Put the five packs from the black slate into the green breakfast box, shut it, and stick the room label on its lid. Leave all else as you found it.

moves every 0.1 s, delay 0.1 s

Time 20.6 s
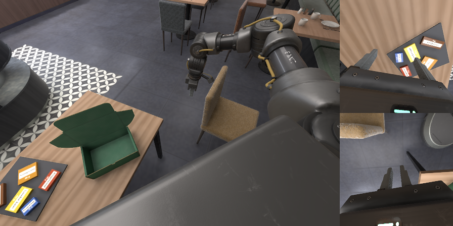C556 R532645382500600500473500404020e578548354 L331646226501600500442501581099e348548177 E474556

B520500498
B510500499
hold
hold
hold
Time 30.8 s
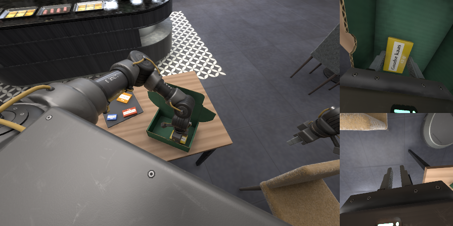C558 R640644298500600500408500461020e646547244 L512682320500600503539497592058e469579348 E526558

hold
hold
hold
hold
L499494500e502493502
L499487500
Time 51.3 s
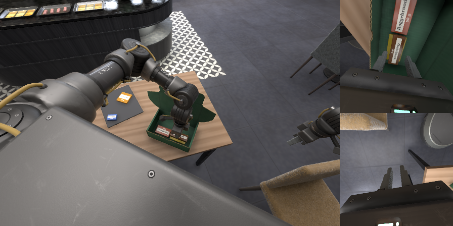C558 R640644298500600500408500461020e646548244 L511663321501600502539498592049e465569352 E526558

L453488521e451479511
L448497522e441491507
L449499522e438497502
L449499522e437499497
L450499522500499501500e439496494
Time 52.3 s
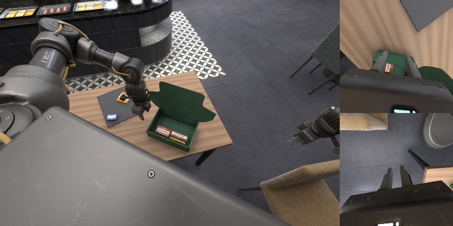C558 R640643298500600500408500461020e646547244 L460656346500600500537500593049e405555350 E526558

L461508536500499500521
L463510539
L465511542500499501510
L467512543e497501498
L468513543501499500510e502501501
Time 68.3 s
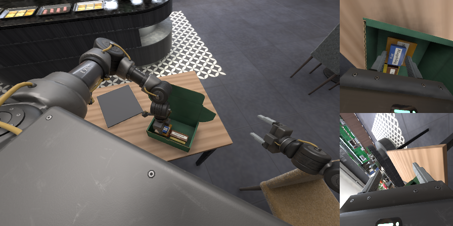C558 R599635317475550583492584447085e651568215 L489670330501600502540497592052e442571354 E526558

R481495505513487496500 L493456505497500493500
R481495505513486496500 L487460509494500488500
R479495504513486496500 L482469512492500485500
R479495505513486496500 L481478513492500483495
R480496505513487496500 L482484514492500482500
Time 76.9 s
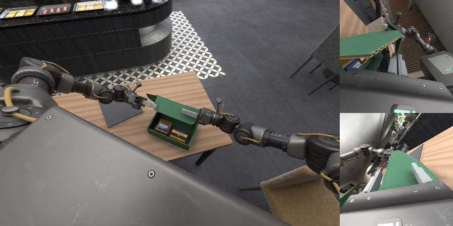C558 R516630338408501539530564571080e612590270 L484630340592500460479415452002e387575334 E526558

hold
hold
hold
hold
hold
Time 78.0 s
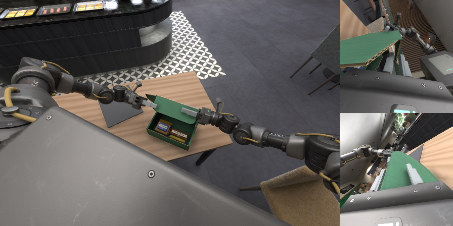C558 R515630338408500539530564571055e612590270 L483630340592500460479415451016e387575334 E526558

L481498508
L486499506
hold
L501500500
hold
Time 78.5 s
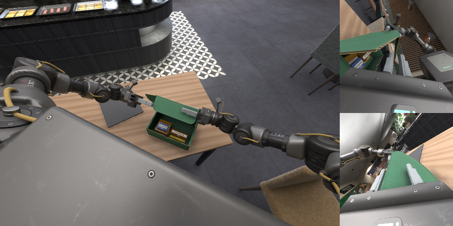C558 R516630338408500539530564571055e612590270 L478630342592500461479415451016e385574333 E526558

R500500500500500500500 L500500500
hold
hold
hold
L500500500
R501501500 L495500503
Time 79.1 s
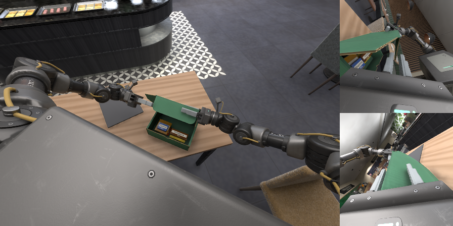C558 R515630338408501539530564570055e612590270 L478630342592500460479415452016e385574333 E526558

R502502501 L486499507
R503502501 L479496513496500502500
L479492520490501504500
L484489525486501506500
L490488524484501507500
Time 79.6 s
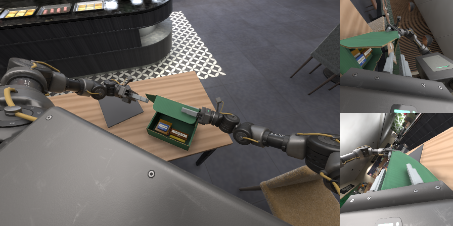C558 R516630338408501539530564570055e613590270 L471627349592500460482410460016e383574331 E526558

L496487527485501507500
L500488533487501506500
R502502500501500501500 L505498533491500504492
L508514525495500502500
L508526511499500500484
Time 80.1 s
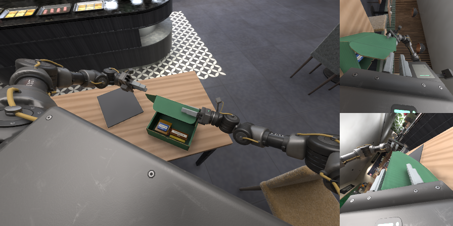C558 R516630338408500539530564571055e612590270 L470625365591500459492402481015e389578335 E526558

L504529498500500500500
L500525486
L498518477
L500511472
L503508471
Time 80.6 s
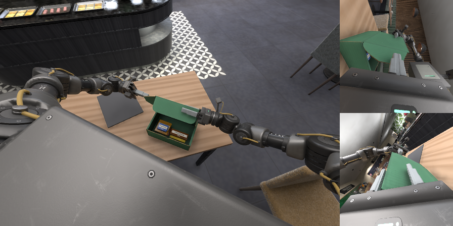C558 R516630338408500539530564571055e612590270 L470636359591500459492402481000e392584333 E526558

R502502501500501500500 L509506471
L515505473
R501503501501502499500 L517504478
R500504498503502498500 L515503484
R498506494506501497500 L510505488
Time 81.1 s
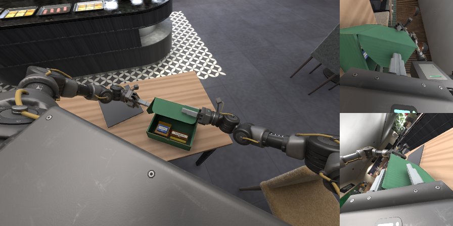C558 R516630337408499539530563572055e612590270 L476638346591500459492402481000e388582332 E526558

R496508489510501495500 L504508489
R494510485514501493500 L499511490
R493512485515501493500 L498513491
R493512487515501493500 L498514493
R493513487515501493500 L497514493
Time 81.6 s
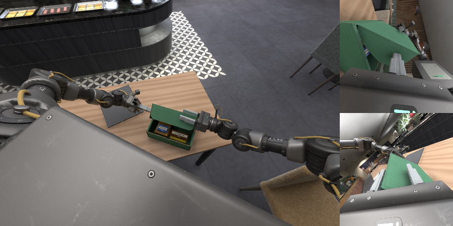C558 R513634330408500538535540584055e612592269 L476644340591500459491402481000e389585331 E526558

R493514488515501493500 L497514493
R493515488515501493500 L498515493
R495513491513501494500 L499513494
R496509494509501496500e498510494 L499510496
R498505498506501498500 L500506498
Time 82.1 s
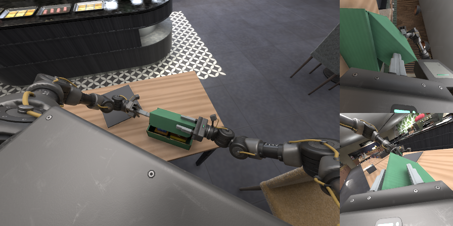C558 R510640324408502539538515591055e611595268 L475650337591500459491402481000e390589329 E526558

hold
hold
hold
R499503501502502500500 L496499504499498501500
R499505499505502498500 L491496509499495502500
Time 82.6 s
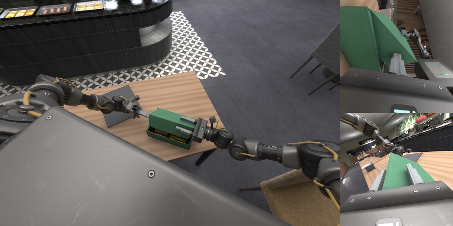C558 R510640323408501539538513591055e611596267 L475650337591500459491402481000e390589329 E526558

R498511495508501495500e499507495 L483493513498491503500
R499514492511501492500e501507493 L475491515497487504510
R499516490512501488500e502503495 L472493511496484505508
R500517491511502486500e504498498 L472495505496483506510
R500517493510501485500e503497500 L473498500495483506500
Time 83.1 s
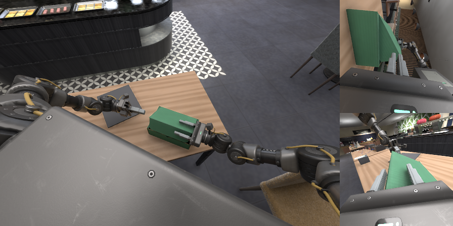C558 R508646319409507541540491591055e611598265 L464647343598505479502401486006e380584323 E526558

R500516494509501486500e503499499 L473499498495483506509
R500512494502500490500 L473499498496483505500
R499510494493499495500 L472499498496483505505
R499508495487498497500e503494502 L472498498495483505500
R498508495484498497510e503495501 L472499497495483506504
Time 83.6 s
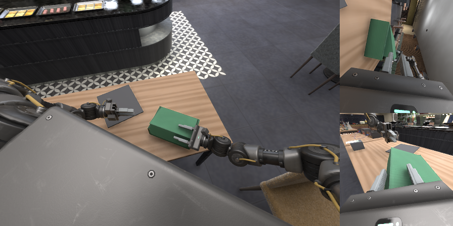C558 R508653316411523540537484591055e612596265 L448646342598516511516401498020e366573311 E526558

R499508496484499495500e502491506 L472499497496483506500
R499510497485499492500e499486512 L471499497496483506505
R499513498488499489500 L471499497496483505500
R498515499491500488500 L471499497496483505504
R499514499497500491500 L471500497495483505500
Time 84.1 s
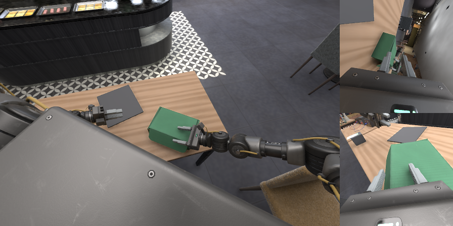C558 R507658315415541532535500594066e612592269 L434646341589527536525404510033e361565307 E526558

R500510499502500495500 L471499497495483506505
L470499497496483506500
L470500496496483506505
R503502498 L470500497496483505500
R505497497498500499500 L470500497495483505506
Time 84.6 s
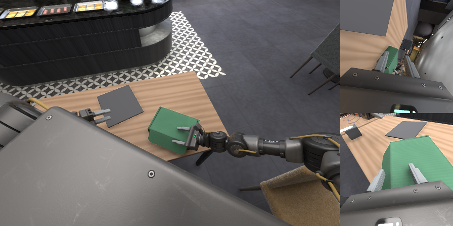C558 R507660315417545533535496593066e610591272 L418645339571539558529408527043e358558305 E526558

R510488496 L470500497496484506500
R516480495 L471499496496484506500
R523478492 L477499496497487504500
R525480490 L485499497498492503500
R521486492 L493500499499496502500
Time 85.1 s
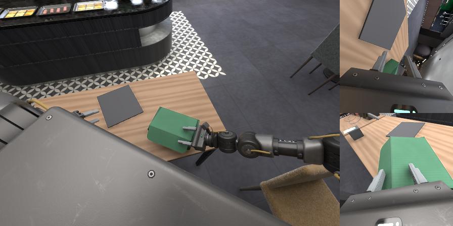C558 R516651311418547533536497593066e621582268 L404645337549550572528413541049e357554304 E526558

R514491496 L498500500
R506496498
hold
hold
hold
L505500499502503499500
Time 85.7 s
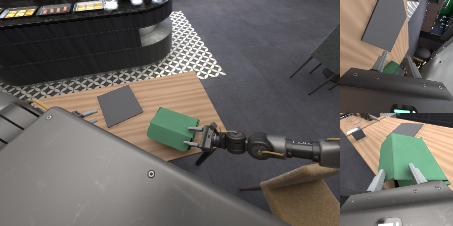C558 R520649309418547533535497593066e624580265 L403645337548550572528414542049e357554303 E526558

L511501498503506498500
L518502496505511497500
L524503494507515496495
L527503494509516496500
L527503494509516496500
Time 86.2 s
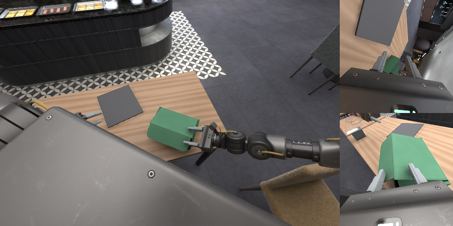C558 R520649309418547533535497593066e624580265 L410646335560543568530410531049e357558303 E526558

L527503493508517496500
L527503493508517496495
L527503493508517496500
L527503492508517496500e507516506
L527503492509517495500e508516506
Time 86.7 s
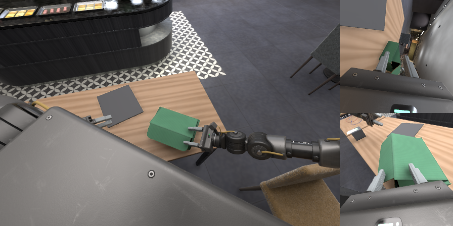C558 R520649309418547533535497593066e624580265 L424647332580529552529405508039e359567303 E526558

L526503492509517495495
L525503492508517496500
L526503492508517496500
L525504491508517496500
L525504491508517496496
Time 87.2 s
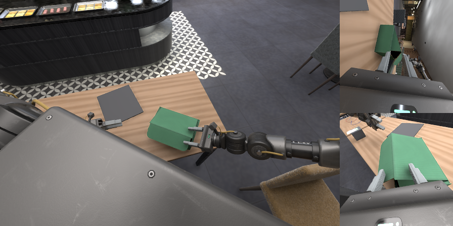C558 R520649310418547533535497593066e624580265 L439649327596514525518403483034e364577306 E526558

L525503492509517496500
L524503492509517496500
L524504491508517496500
L524504491508517496492
R500500500 L524504491508517496500
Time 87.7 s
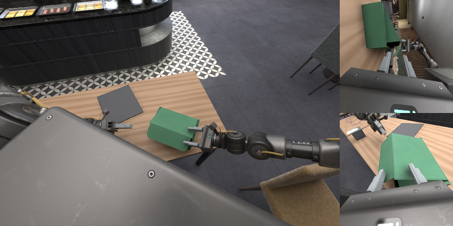C558 R520649309418547533535497593066e624580265 L452652322600504496503406465024e371583312 E526558

L523504491508517497500
L523505491509517497500
L522505492508516496500
L517504493506512497500
L511502495504509498500
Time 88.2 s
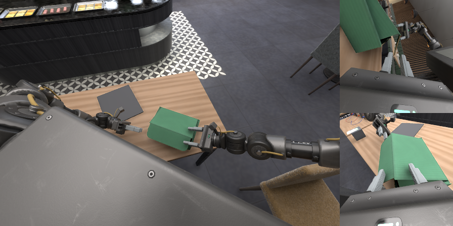C558 R520649309418547533535497593066e624580265 L463654318595500470485412454022e379587320 E526558

L505501498
L502500499501502500500
hold
hold
hold
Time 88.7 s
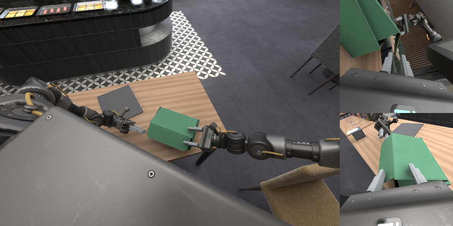C558 R520649310418547533535497593066e624580265 L466654317593500462480415452022e383587323 E526558

L503500500500499500500
L508501499
L514501496501500500500
L517500494501500500496
L515499495
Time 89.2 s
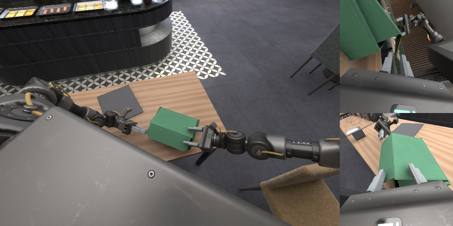C558 R520649309418547533535497593066e624580265 L471654316593500463480415451022e384588324 E526558

L511500496
hold
hold
L500500500501500500500
L500500500501500500482
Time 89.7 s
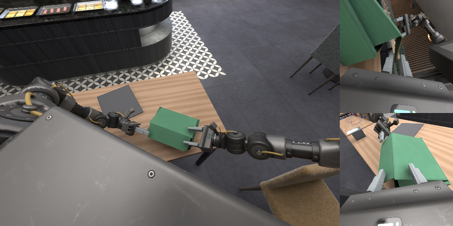C558 R520649309418547533535497593066e624580265 L473654315593500463480415451018e385589325 E526558

hold
hold
hold
R499498502499501501500 L500498501
R496495505497502504500 L501496502501500499500
R493491508497502508500 L502493504503500498500
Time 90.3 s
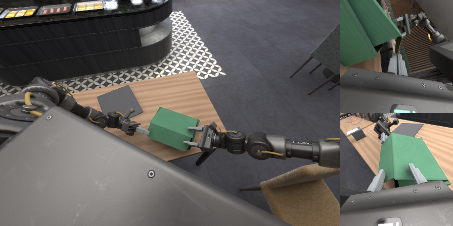C558 R519648310417546533536499593066e624580265 L474654315593500463480416450002e385588325 E526558

R492487511498501512500 L503489507505500498500
R491487513500501514500e494513498 L504488510507500497500
R490490514502501515500e491518497 L505489511510500495500e503494507
R490495512503501514500 L504493510512500494500e505497507
R491499510505501513500 L504498509514500494500
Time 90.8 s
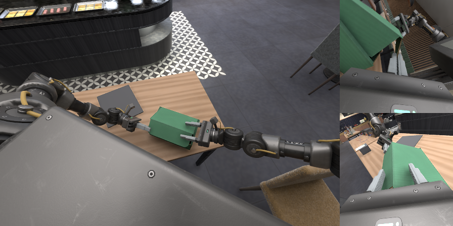C558 R515643316410527534537508592066e620588264 L475649319593500462476424440002e386585328 E526558

R492502508507501511500 L503501507514500494500
R492504506508501509500 L503503506515499494500
R493503505507501507500 L502503504513499495500
R495502503505501505500 L501502503509500496500
R497501501 L501501501505500498510
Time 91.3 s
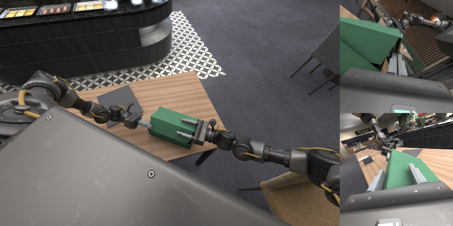C558 R511644320407507537537503593066e614599261 L477650322593500463470443424002e388586329 E526558

L500499499502500499508
R499500500500500500500 L500498497501500499511
hold
L496500501
L491500504
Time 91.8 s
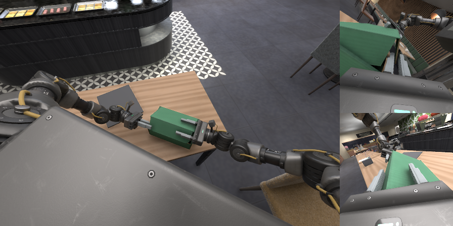C558 R510644320407505537538503593066e613600261 L477650322593500463469446422013e388586329 E526558

L482500508
L471500513500501501500
L475501523502503502500
L493502536504507505500
L511502545506510507500
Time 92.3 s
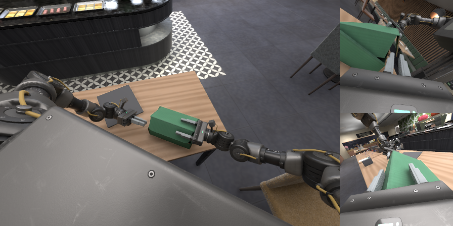C558 R510644320407505537538503593066e614600262 L467650330592502460467447422013e387584330 E526558

L520501549508511508500
L523502549508511508500
L522502548508512508500
L522503547509512509500
L524503546509512509500
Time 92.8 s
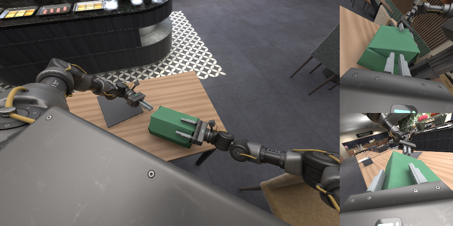C558 R510644320407505538538503593066e613600261 L476651355580521444458452423013e409581344 E526558

L528505540509512509500
L533509530509513510500
L537513515509514510496
L541515501510514509500
L544518489510513509494
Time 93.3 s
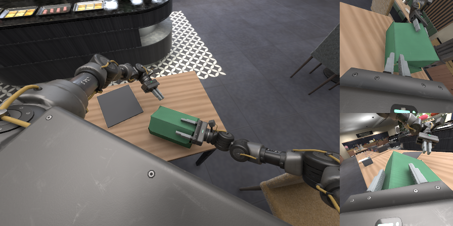C558 R510644320407505537538503593066e613600261 L492655370560542432448457426010e441585349 E526558

L545519482509513509500
L544519479509512509500
L543519479509512509500
L536516480507510507495e541491495
L526512482505506505500e529488498
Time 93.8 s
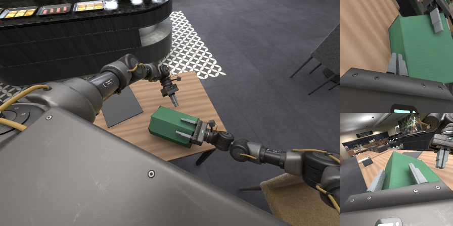C558 R510644320407505538538503593066e613600261 L513663362539560430439459432004e461583348 E526558

L515507484503503503500e515486502
L508505483
L505503484501501500500
L504503487
R500501500502500499494 L503502490
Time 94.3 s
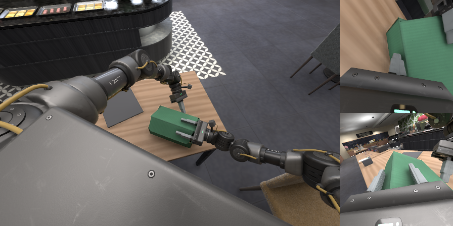C558 R510644320407505537538503593066e613600261 L522668352531565431437460434000e469576349 E526558

R501503502506500498500
R502504503508500497486
R502503504508500496500
R501502503506500497500
hold
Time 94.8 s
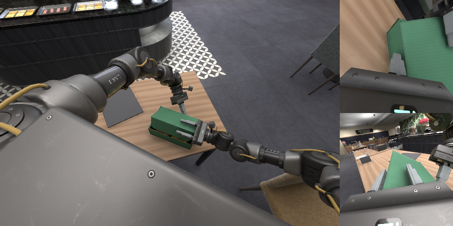C558 R510645321407505538537493593053e613600262 L522668350531565431437460434000e469575349 E526558

R500501503
R500501502
hold
hold
R500503501502500498500
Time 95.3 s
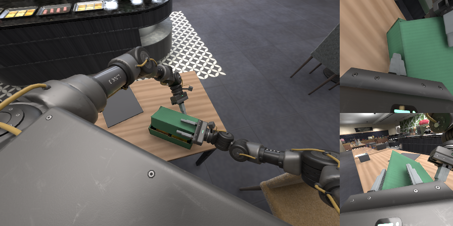C558 R511645321408505538537490592053e612600262 L522668350531565431437460434000e468575349 E526558

R499506499504501495500 L500501497
R499511497507502490500
R499514495508502486500
R499515495504502487500
R499514496498503491500
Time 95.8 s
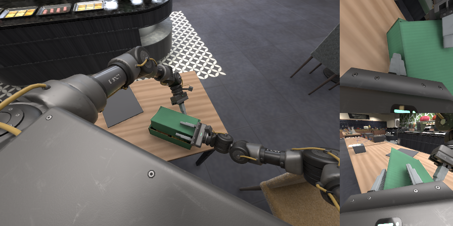C558 R510649319410515540536477590053e613598263 L522668350531565431437460434000e468575349 E526558

R500512496490503496500
R500510496484503498513
R501510497481502496500
R501511497482502493500e500483514 L499500500
R499513498485501490500 L498495504498498500500
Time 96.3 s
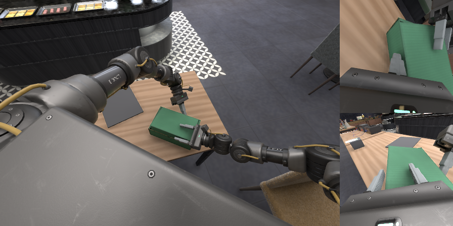C558 R509655317414533538539495592066e614593266 L522668350531565431437460434000e468575349 E526558

R497516497489500488500 L495489509497495500500
R498514498496500490500 L491481516496491500500
R499510499501500494500 L487475521494487499500
R500506499502500498500 L484476519493484499500
R501502500 L482481515492482499500
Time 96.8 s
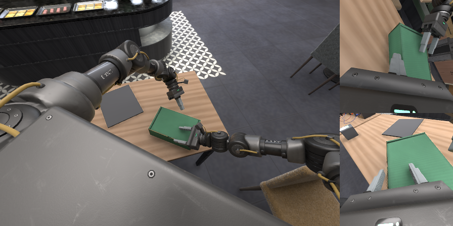C558 R509661316419547536539497592066e611590271 L517659358544559432449454427000e457571353 E526558

R502497499 L480485512492482499500
R504492498 L478488510492482499500
R509484496500500500500 L478488509492482499500
R516479493 L479488509492482499500e453504496
R523477490 L479488509492482499500e453505493
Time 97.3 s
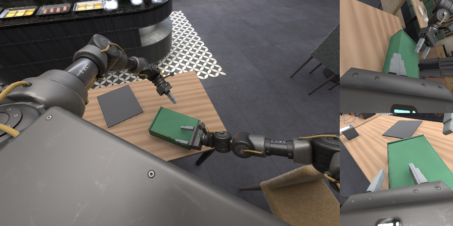C558 R512656315419547536539496592066e614588269 L507652362564550441471445422000e438569355 E526558

R525480489 L478489507492482499500
R520486492 L477490506492482499500
R512491495 L476491505492482499500
R505496497 L475492503492483498500
L474493501492482498510
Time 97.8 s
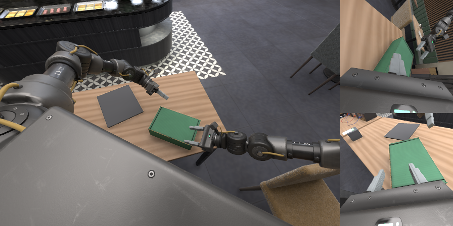C558 R521649311419547536539496592066e624580265 L496647366581542459496434425000e413571350 E526558

L473494499492482499507
L472494497492482499509
L471495494492483499500
L470497491492482499509
L469499490492482499500
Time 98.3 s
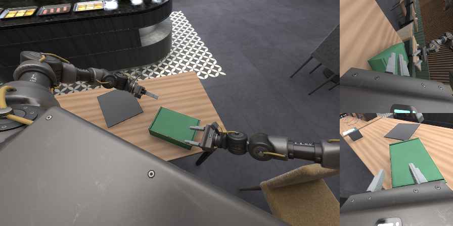C558 R521649311419547536539496592066e625580264 L481644365591536481517424437013e391572338 E526558

L468499488492482499504
R500500500 L468499488492482498500
L468499488492482498503
L467500488492482499500
L467499488492482499504
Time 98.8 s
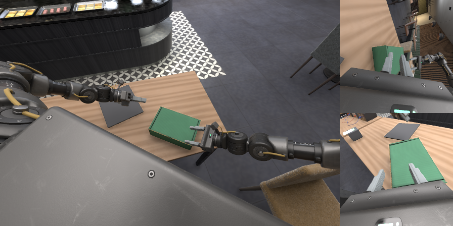C558 R522649311419547536539496592066e625580264 L462644358594534510535415460020e371568321 E526558

L468499487492483499500
L468500487493483499504
L467500488493482499500
L466500488492482499504
L466500488492482499500
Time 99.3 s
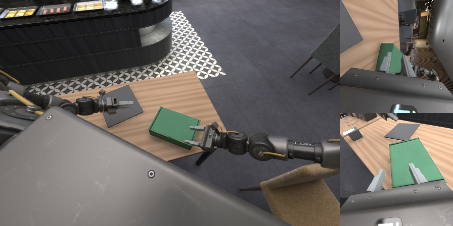C558 R521649311419547536539496592066e625580264 L447644353588535532542411482032e364562313 E526558

L466501487492482499504
L466501487492482499500
L466500487493482499504
L466501487493482499500
L465501487492482499504
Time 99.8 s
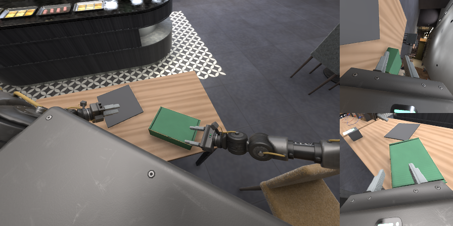C558 R521649311419547536539496592066e625580264 L427644346573541555541410512040e359556306 E526558

L465501487492483499500
L465501486492482499505
L465501486493482499500
L467500487493483499500
L474500490494487499500
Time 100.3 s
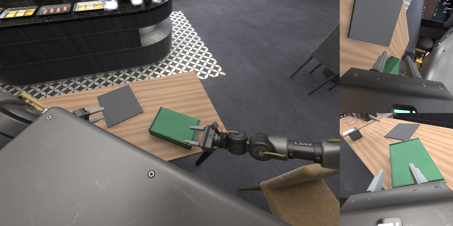C558 R521649311419547536539496592066e625580264 L410644339556548568533412535049e358553304 E526558

L482501493496491499500
L491501496498495500500
hold
hold
hold
